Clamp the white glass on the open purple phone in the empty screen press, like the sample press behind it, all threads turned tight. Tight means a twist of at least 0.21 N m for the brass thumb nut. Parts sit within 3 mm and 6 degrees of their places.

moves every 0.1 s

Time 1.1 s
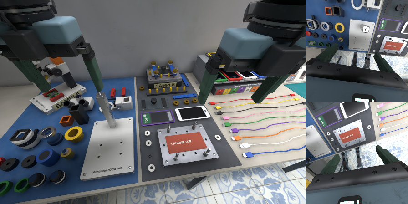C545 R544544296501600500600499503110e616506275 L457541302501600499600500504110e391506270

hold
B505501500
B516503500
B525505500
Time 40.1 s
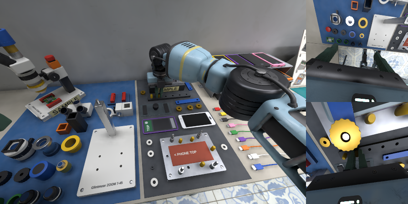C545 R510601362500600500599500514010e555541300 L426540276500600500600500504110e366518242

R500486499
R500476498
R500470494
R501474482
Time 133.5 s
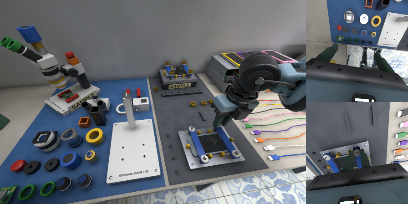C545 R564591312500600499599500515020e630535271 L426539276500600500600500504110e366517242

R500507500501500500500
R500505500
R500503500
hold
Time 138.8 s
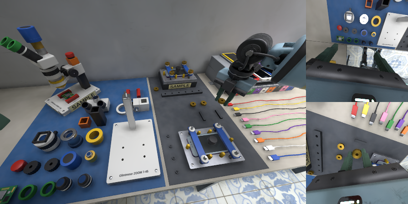C545 R575586336501600501563500422026e624532277 L426539276500600500600500504110e366517242

R494495452e520497478
R494498453
R494500452
R493501452499499500500
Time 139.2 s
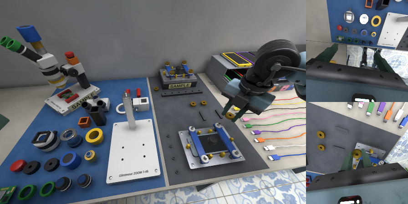C545 R572584313501600501563500422026e633532267 L426539276500600500600500504110e366517242

R494501452
R494501453
R494501456e510500484
R495501460e509497485
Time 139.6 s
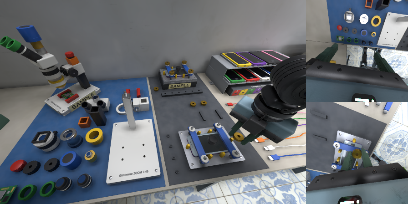C545 R569584293501600501563500423026e638533260 L426539276500600500600500504110e366517242

R496501471
R497501482
R499503492
R500506498
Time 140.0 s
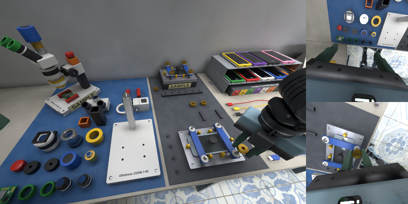C545 R568585286500600500563500423026e640533257 L426539276500600500600500504110e366517242

R500507500
R500505500
hold
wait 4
R499501500
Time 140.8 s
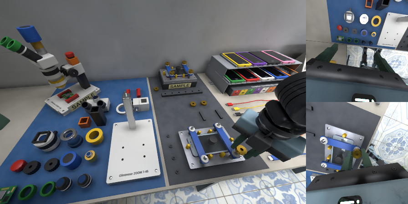C545 R568587286500600500563500423026e640534257 L426539276500600500600500504110e366517242

R499503500500499501500
R500506500
R500507500
R500507500
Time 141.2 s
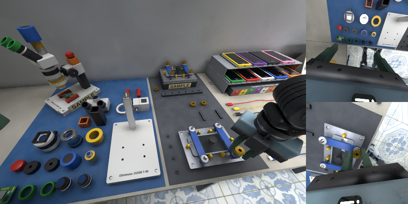C545 R568589286499600500564500423026e640535257 L426539276500600500600500504110e366517242

R500506500
hold
hold
hold
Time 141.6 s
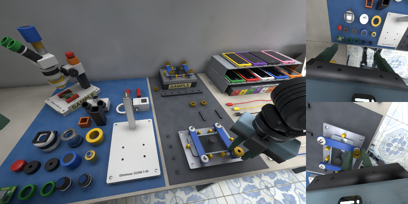C545 R568590286500600500564500423026e640535257 L426539276500600500600500504110e366517242

R500504500500524500500
R500504500500547500500
R500504500500555500500e498498500
R500503500500555500500e498497501
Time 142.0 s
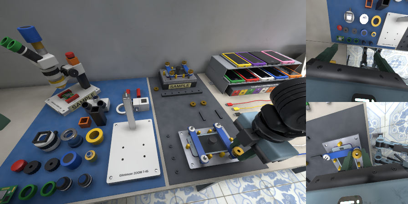C545 R568590286500600500504500400026e640535257 L426539276500600500600500504110e366518242

R500503500500538500500
R500503500500515500500
hold
hold
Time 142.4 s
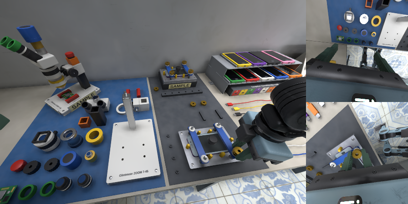C545 R568590286500600501481501402026e640534257 L426539276500600500600500504110e366517242

R499504500500500500510
R499504500500500500509
R500502500
hold
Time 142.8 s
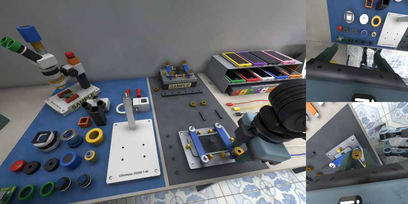C545 R568591286500600500481500402035e639535257 L426539276500600500600500504110e366517242

R501499501
R501499504
R498500505
R492500505
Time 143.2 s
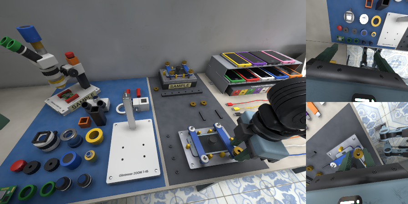C545 R568591287500600500481500402036e639535258 L426539276500600500600500504110e366517242

R488500506
R489500510
R493500514
R499499517
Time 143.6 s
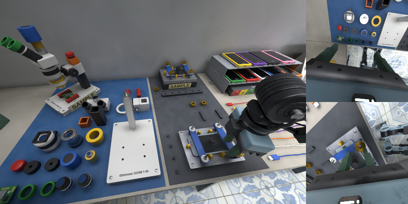C545 R563591291500600500481500402036e636534263 L426539276500600500600500504110e366517242

R504499516
R508500513
R512500508500500500500
R516500503
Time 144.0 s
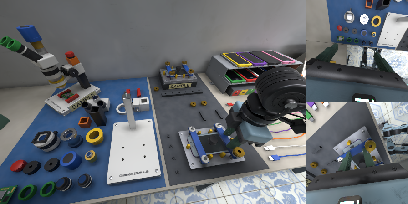C545 R567591296500600501480500402035e636534263 L426539276500600500600500504110e366517242

R517500497
R517500494
R515500493
R511500489
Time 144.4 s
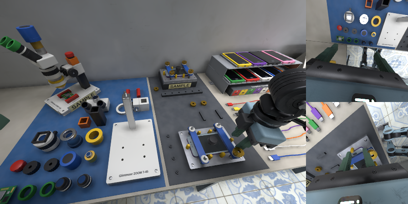C545 R573591295500600501480501402035e640536256 L426539276500600500600500504110e366517242

R506500485
R501500482e504498492
R495500483e502498496
R490500487e499498501
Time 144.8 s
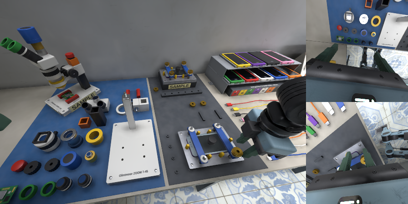C545 R574592289501600500481501402035e642536253 L426540276500600500600500504110e366518242

R485500491e496498507
R482499498e492496513
R482499503
R483499505
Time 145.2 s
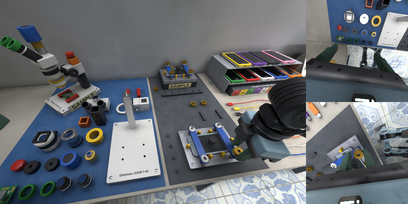C545 R568591287501600500481500402036e640534257 L426539276500600500600500504110e366517242

R485500506
R488500511
R492499515
R499499517
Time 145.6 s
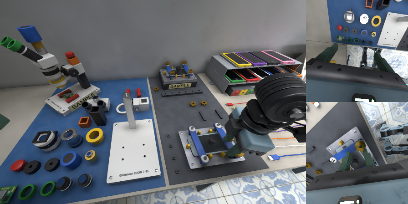C545 R563591291500600500481500402036e636534263 L426539276500600500600500504110e366517242

R504500515
R508500512
R512500508
R515500503
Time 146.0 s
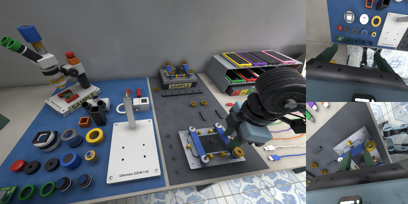C545 R567591296500600500480500402035e636534262 L426539276500600500600500504110e366517242

R517500497
R517500494
R514500493
R510500490
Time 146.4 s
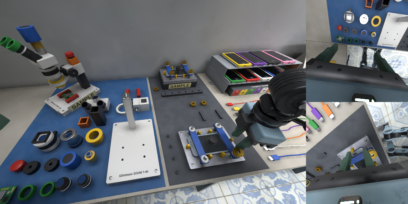C545 R573591295500600501480501402035e640535256 L426539276500600500600500504110e366517242

R506500485
R501500482
R495500483
R490500486
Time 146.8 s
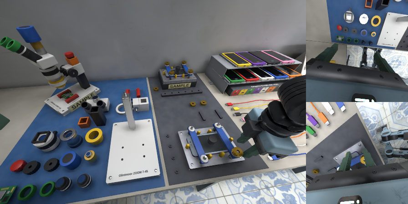C545 R574591289501600501481501402035e642536252 L426539276500600500600500504110e366517242

R485500491e496496508
R482500497e493495514
R482499503e490495515
R483499505e490495517
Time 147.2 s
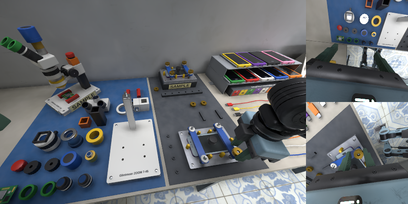C545 R568591287501600500481500402036e640535257 L426539276500600500600500504110e366517242

R485499506
R488499511
R492500515
R498500517
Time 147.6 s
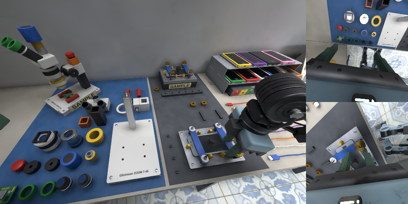C545 R563591291500600500480500402036e636534263 L426539276500600500600500504110e366517242

R504499516
R508499512
R506500508
R498500505
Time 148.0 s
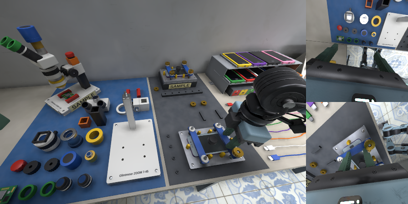C545 R565591296500600500480500402035e636534263 L426539276500600500600500504110e366517242

R491500499
R490500487
R494500478
R502500477
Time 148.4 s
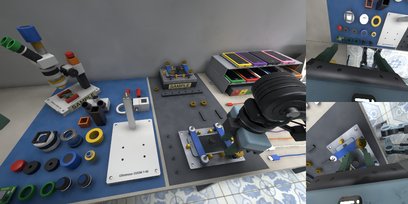C545 R562591291500600500481500402035e635534265 L426539276500600500600500504110e366517242

R509500482
R514501489
R514501494
R509500498
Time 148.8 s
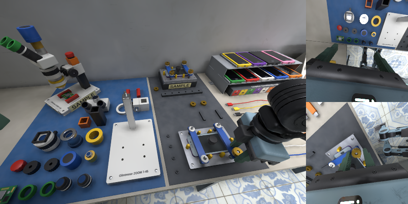C545 R568591286500600500481500402035e639535258 L426539276500600500600500504110e366517242

hold
hold
hold
hold
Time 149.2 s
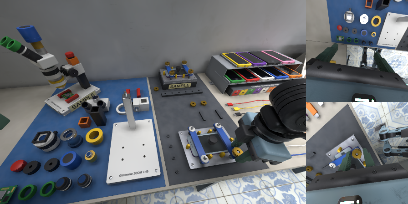C545 R568591286500600500481500402035e640535257 L426539276500600500600500504110e366517242

R500500500500476500500e500498499
R500500500500452500500
R500500500501445500500
R500500500501445500500e500500501
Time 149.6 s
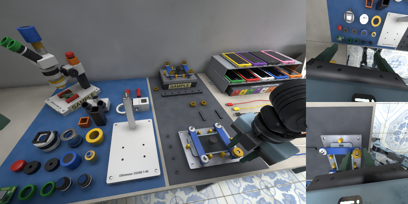C545 R568591286500600500545501411035e640536257 L426539276500600500600500504110e366517242

R500500500500444499500
R500500500500443499500
R500500500500444500500e500500500
R500500500500444500479
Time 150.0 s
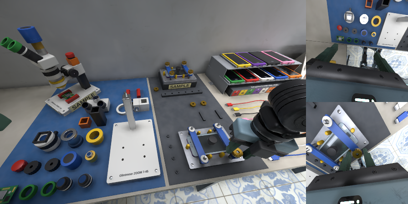C545 R568592286500600500597500476035e640536257 L426540276500600500600500504110e366518242

R500500500501459500500
R500500500500482500500
hold
hold
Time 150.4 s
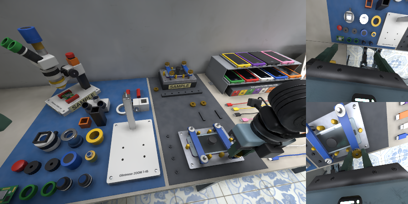C545 R568592286500600500600500503026e640537257 L426540276500600500600500504110e366518242

R499500500500514500500
R499500500500537500500e500497501
R499500500500551500500
R499500500500554500500
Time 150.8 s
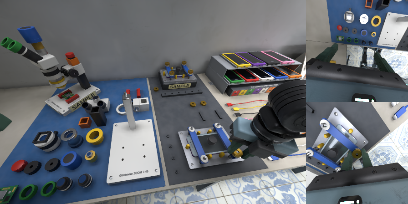C545 R568592286500600500586500449026e640536257 L426540276500600500600500504110e366518242

R499500500500554501500e500497500 Le500500499
R499500500500555501500
R499500500500555501500
R499500500500554501500
